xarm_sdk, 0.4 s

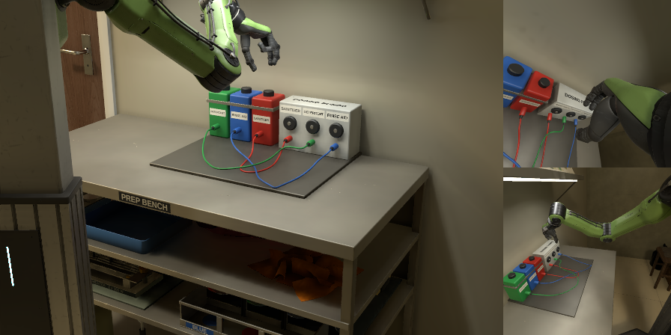R 493 -519 289, -14 -27 -95, 58 -80 14, 49, tips 15 15 124, 24 78 125, 6 79 125, -10 40 66. Base. Camera -1331 -491 654, 94 0 -35, 0 -100 0
arm.set_servo_cartesian([493.0, -518.5, 289.4, 171.8, 15.7, 33.8])
arm.set_gripper_position(431)
arm.move_thumb(15.3, 14.8, 124.3)
arm.move_index(23.6, 78.5, 125.2)
arm.move_middle(6.1, 78.5, 125.2)
arm.move_ring(-9.8, 40.2, 65.7)
base.move(0.0, 0.0, 0.0)

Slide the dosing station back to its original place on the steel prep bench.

arm.set_servo_cartesian([522.2, -519.2, 266.3, 173.6, 13.3, 36.1])
arm.set_gripper_position(433)
arm.move_thumb(15.3, 14.8, 124.2)
arm.move_index(23.7, 79.4, 125.3)
arm.move_middle(6.3, 78.6, 125.2)
arm.move_ring(-9.8, 40.8, 64.9)
